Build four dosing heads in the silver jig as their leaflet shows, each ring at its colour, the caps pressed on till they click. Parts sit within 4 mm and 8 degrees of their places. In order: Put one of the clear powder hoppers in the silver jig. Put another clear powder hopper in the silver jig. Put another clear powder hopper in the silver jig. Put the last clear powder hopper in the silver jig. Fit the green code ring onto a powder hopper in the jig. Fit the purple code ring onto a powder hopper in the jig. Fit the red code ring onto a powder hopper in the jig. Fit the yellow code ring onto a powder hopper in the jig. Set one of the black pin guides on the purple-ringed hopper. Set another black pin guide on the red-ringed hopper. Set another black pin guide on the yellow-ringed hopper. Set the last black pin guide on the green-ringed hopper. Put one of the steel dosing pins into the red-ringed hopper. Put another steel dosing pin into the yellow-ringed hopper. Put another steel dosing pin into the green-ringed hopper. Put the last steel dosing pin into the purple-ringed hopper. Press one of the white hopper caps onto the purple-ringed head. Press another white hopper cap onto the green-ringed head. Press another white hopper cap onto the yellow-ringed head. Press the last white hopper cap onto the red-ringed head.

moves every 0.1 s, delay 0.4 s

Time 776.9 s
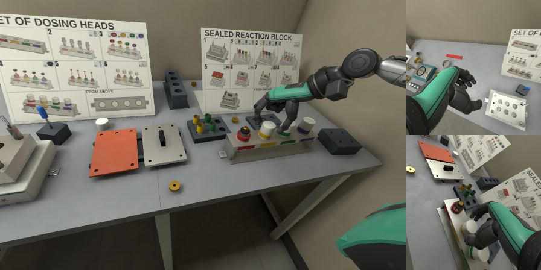C542 R551571344500600500420500560046t515516624i524577625m507577626r490540566l479540559e620519263 L356513300535593512581477446044t515483624i521424625m504424625r488424622l472422610e384510215 E474530

R453494505500496500500
R445500506500495500500
R444503506500495500500
R443506506500495500500
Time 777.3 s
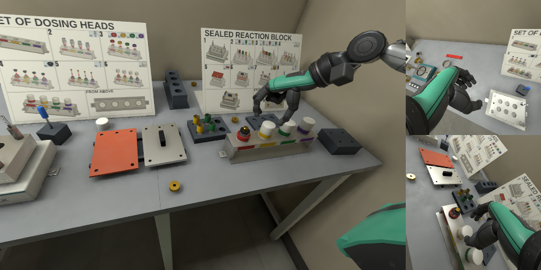C542 R548564345500600500419500558048t515515624i523579625m507578625r490540566l479539560e619521266 L356513300534593512581477446044t515483624i521424625m504424625r488424622l472422610e384510216 E474530

R443507506500495500500
R443507506500495500500e458530541
R444508505500495500500
R444508505500494500500
